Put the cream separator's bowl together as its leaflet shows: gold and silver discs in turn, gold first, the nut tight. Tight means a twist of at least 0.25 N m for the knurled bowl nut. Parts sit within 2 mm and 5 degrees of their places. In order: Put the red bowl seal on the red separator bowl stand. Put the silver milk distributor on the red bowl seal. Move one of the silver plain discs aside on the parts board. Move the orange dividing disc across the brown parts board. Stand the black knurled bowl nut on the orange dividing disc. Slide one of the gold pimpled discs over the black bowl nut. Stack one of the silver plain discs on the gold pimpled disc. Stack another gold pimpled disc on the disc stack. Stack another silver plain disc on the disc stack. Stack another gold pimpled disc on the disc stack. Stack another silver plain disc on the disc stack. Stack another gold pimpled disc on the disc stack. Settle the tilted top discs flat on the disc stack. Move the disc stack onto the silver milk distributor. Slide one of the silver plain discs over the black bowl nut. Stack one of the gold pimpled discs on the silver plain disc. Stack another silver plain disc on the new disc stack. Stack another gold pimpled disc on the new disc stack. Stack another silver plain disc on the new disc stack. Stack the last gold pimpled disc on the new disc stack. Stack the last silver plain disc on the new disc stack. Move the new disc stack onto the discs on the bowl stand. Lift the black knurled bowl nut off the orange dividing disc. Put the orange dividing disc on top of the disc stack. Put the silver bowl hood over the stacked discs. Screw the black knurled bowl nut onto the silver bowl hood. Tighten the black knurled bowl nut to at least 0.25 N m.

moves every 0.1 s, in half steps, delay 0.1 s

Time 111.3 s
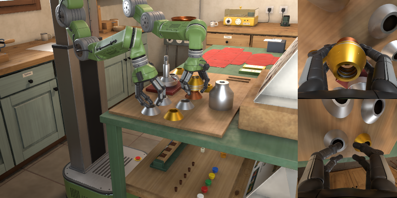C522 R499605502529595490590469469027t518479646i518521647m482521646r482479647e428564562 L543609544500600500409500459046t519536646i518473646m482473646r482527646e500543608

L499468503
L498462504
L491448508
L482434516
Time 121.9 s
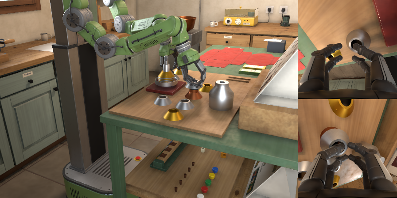C522 R546599538538591487586459470004t518489647i518509647m482510646r482494646e450562563 L526605615526595516419531451026t519521647i518479646m482479647r482521647e461552664

R498496501t500487500i500512501m500511501r500486501
hold
R498492501t500497500i500505500
R500472504500498500500r500497500
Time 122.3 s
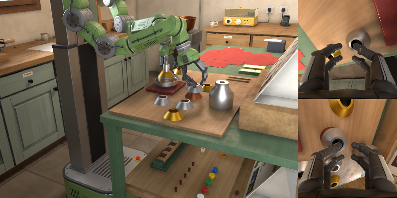C522 R546599538538591487586459470026t518477647i518519647m482519647r482482647e450562563 L526605615526595516419531451026t519521647i518479646m482479647r482521647e461552664

R508454514501496502500t500503500
R536466543501490506500
R563494574502484511500 L498498501
R574530588503480512500
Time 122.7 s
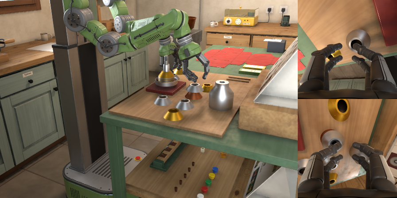C522 R549592541538592488588461473026t518479646i518521647m482521647r482479647e455559564 L526605615527595516419531451026t519521647i518479646m482479647r482521647e461552664

R571550583502480511500
R549556559503484508500
R525548536502490503500
R507530515
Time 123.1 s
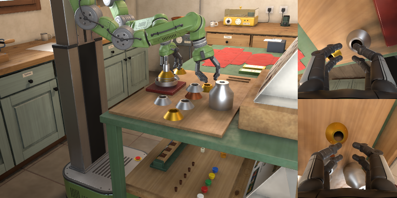C522 R564601557530595494594469484025t518479647i518521647m482521647r482479647e468554567 L526605615526595516419531451026t519521647i518479646m482479647r482521647e461552664

hold
hold
hold
hold
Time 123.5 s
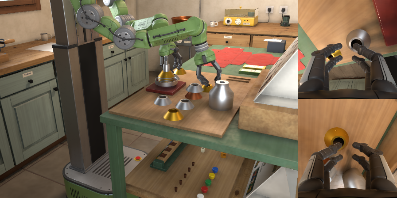C522 R565605559530595495594469485025t518479647i518521647m482521647r482479647e469554568 L526605615527595516419531451026t519521647i518479646m482479647r482521647e461552664

hold
hold
R498516501t500505500i500495500m500495500r500505500
R502532503
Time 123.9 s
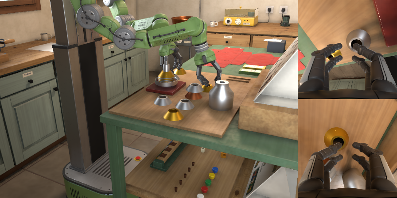C522 R565605559530595495594469485025t518479647i518521647m482521647r482479647e469554568 L526605615526595516419531451026t519521647i518479646m482479647r482521647e461552664

R502534503t500505500i500495500m500495500r500505500
R501522502t500505500i500495500m500495500r500505500
R497514499t500505500i500495500m500495500r500505500
Rt500505500i500495500m500495500r500505500
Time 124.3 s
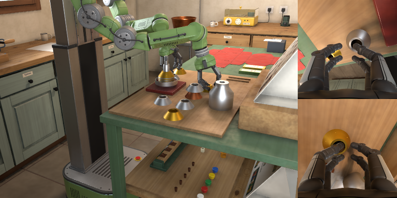C522 R565611560530595495594469485014t518485647i518515647m482515647r482485647e469555568 L526605615526595516419531451026t519521647i518479646m482479647r482521647e461552664

Rt500505500i500495500m500494500r500505500
Rt500505500i500495500m500494500r500505500
Rt500505500i500495500m500494500r500505500
R497496499t500499500i500500499m500495500r500505500
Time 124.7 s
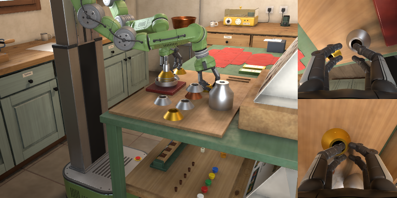C522 R565612559531595495594469485004t518491647i518511647m482509647r482490647e469555568 L526605615526595516419531451026t519521647i518479646m482479647r482521647e461552664

R494474499t500503498i500494497m500496498r500504498
R489448490500502500500t500508496i500487494m500490495r500510495
R469428465500510496500t500513494i500483492m500485491r500515491
R442426437499516491500m500485492
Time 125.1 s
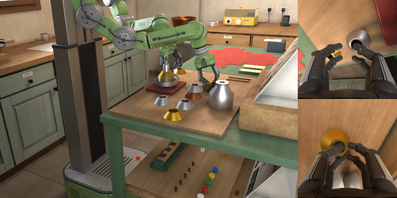C522 R565607559531595495594469485001t518492646i518509646m482506647r482493646e468555567 L526605615526595516418531451026t519521647i518479646m482479647r482521647e461552664

R421440415497520488500r500515493
R418462410497522488500r500514493
R437498429497516492500
R462522458498510497500
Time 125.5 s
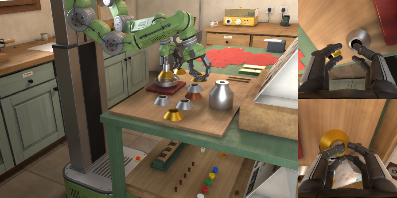C522 R551595544538592489588461474000t518493646i518508646m482505646r482494646e455560564 L526605615526595516418531451026t519521647i518479646m482479647r482521647e461552664

R484522482
hold
R497500499
hold
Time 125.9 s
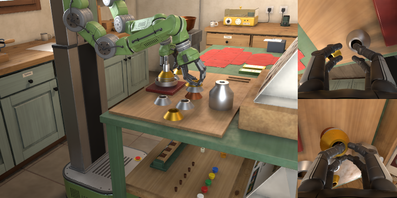C522 R546598538539591487586459470000t518493646i518508646m482505646r482494646e450563563 L526605615526595516419531451026t519521647i518479646m482479647r482521647e461552664

hold
hold
hold
R504498502t500509496i500489496m500489495r500511495 L498516501t500496500i500502500m500503500r500497500
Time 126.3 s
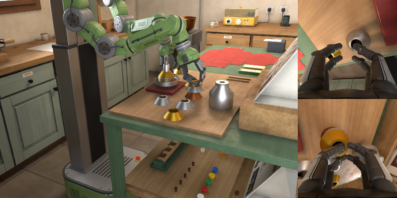C522 R546598538538591487586459470000t518493646i518508646m482505646r482494646e450563563 L526605615527595516419531451026t519521647i518479646m482479647r482521647e461552664

R505496504t500503499i500496499m500496499r500504499 L497530502t500494500i500505500m500505500r500495500
R504498502t500499500i500501500m500501500r500499500 L497532502t500494500m500505500r500495500
Rt500499500m500501500r500499500 L497524502t500494500i500505500m500505500r500495500
Rt500498499i500502499m500502499r500498499 L498512501t500494500i500505500m500505500r500495500
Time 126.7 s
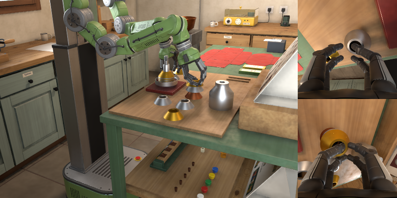C522 R547598538538591487587459470001t518492647i518509646m482506646r482493646e451562563 L525610615526595516418531451017t519516647i518483647m482483647r482517647e461553665

Rt500498499i500502499m500502499r500498499 L498504501t500494500i500505500m500505500r500495500
Rt500495500i500506500m500507500r500494500 Lt500495500i500505500m500505500r500495500
R498496501t500488500i500512501m500513501r500489501 Lt500494500i500505500m500505500r500495500
Rt500488500r500489501 Li500501500m500505500r500495500
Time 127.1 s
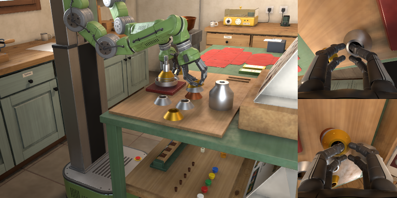C522 R547598538538591487587459470007t518488646i518511645m482509646r482490645e451562563 L525612615526595516419531451005t519508647i518488647m482489647r482511647e460554665

R497490499t500493500i500506501 L500496500t500500499m500506500r500495500
R495474496500502500500t500499500i500502500 L501478497t500496498i500505498m500503499r500497499
R489458486501504502500 L506456487500502500500t500492496i500512495m500508496r500492496
R469470451502510503500m500501500 L528448454499508498500t500488494i500517492m500513492r500486492
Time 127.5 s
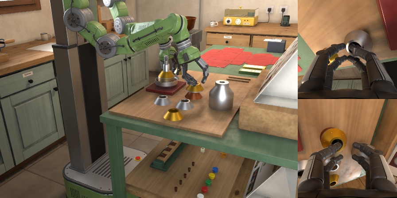C522 R547596538538591487586460470027t518478646i518521647m482520647r482480646e451562563 L526610615527595516418531451003t519507647i518488647m482493647r482507647e461554665

R449496414503516505500 L550456422501514497500t500487494i500518492m500515492r500485492
R438518393504522507500 L560466396501518494500
R435524388504522507500 L559472386501518494500
R433528389504522507500e482500471 L551476381501518494500
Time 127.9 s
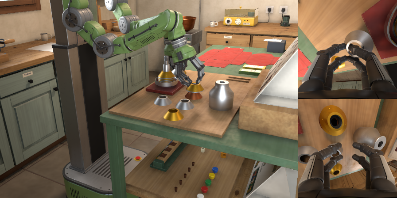C522 R538593523534593485584463461026t518479646i518521646m482521647r482480646e449561559 L534601601530594514415533458000t519505646i518490646m482495646r482505645e470552653

R434526390501524506500e484498470 L543476379501520494500
R436524394501524506500e490496469 L534476377500520493500
R439524402500522504500e493496469 L526478375500520493500
R455528427500516504500 L518480373499520494500
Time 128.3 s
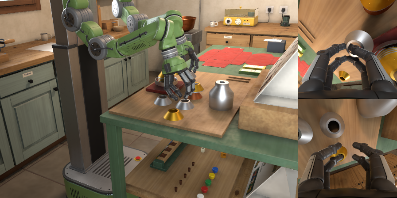C522 R524599500528595483578467446026t518479646i518521646m482521647r482480646e445561553 L544597576535593512412537470000t519505647i518490646m482495646r482505645e482548633

R471530457499510503500 L510486380499518494500
R487520482 L504504412500514496500
L501520448498508497500
L497520480
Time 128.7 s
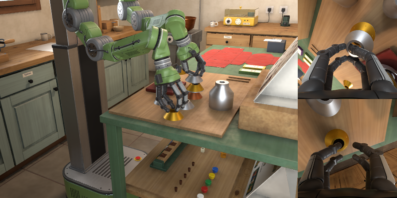C522 R517605489525595482574469440026t518479646i518521646m482521647r482479646e444562550 L547594552539591510410540481000t519505647i518490646m482495646r482505645e487542615

R500496504498500501500 L499508498497502499500
L498502504
hold
hold
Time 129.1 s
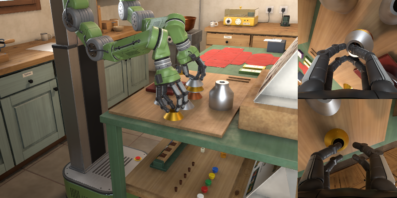C522 R517605489524595481574469440026t518479646i518521646m482521647r482479646e444561550 L547597549540591508410541483000t519505647i518490646m482495646r482505645e488542613

hold
hold
hold
hold
L500498504
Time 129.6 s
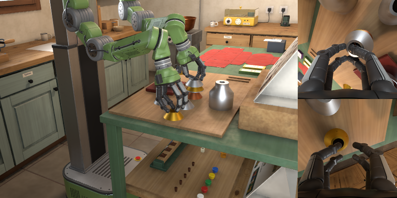C522 R517605489524595481574469440026t518479646i518521646m482521647r482479646e444561550 L547597549540591508410541483000t519505646i518490646m482495646r482505645e488543613

R500498504 L501498506
hold
hold
hold
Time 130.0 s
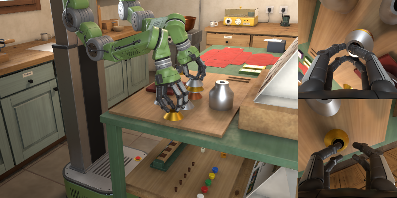C522 R518605489524595481574469440026t518479646i518521646m482521647r482479646e444562550 L547597549540591508410541483000t519505647i518490646m482495646r482505645e488543614

L499500503
Re500494500 Le500498500
R499500503e498486501 L499500503e500490500
Re497478502 Le500482500
Re497474502 Le501478502
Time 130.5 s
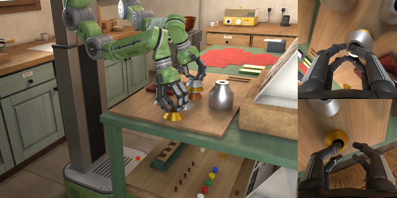C522 R518605489524595481574469440026t518479646i518521646m482521647r482479646e444560550 L547597549540591508410541483000t519505646i518490646m482495646r482505645e488542614

R498498504e498474504 Le501478502
Re498476504 Le500480500
R499498503e499478503 Le500482500
R499496503e501480502 L498498504e501482502
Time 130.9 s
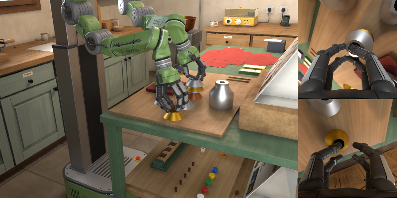C522 R518605490524595481574469440026t518479646i518521646m482521647r482479646e443555550 L547597549540591508410541483000t519505647i518490646m482495646r482505645e488538614

Re501482502 L499496503e501484502
Re500484500 Le500488500
hold
hold
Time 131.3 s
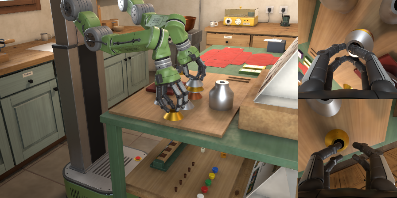C522 R518605490524595481574469440026t518479646i518521646m482521647r482479646e443551551 L547597549540591508410541483000t519505646i518490646m482495646r482505645e488535614

hold
hold
R500514500t500503500i500497500m500496500r500503500 L499496498t500492496i500512495m500510495r500490495
R501530497t500505500i500495500m500495500r500505500 L500496496t500498499i500503499m500503499r500497499
R499534498m500495500 Lt500501500i500499500m500499500r500501500
